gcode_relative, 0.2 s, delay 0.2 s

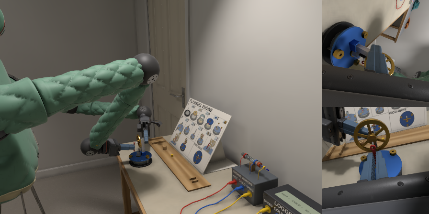R 589 177 93, 98 -5 -21, -5 -100 0, 5. L 670 183 108, -28 -84 -46, -15 -44 89, 0. Base. Camera 278 -965 615, 37 89 -26, 92 -40 -5

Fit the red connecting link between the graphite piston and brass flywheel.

T1 G91 G1 X1.5 Y0.0 Z-0.2 A0.0 B0.0 C0.0 S0.0
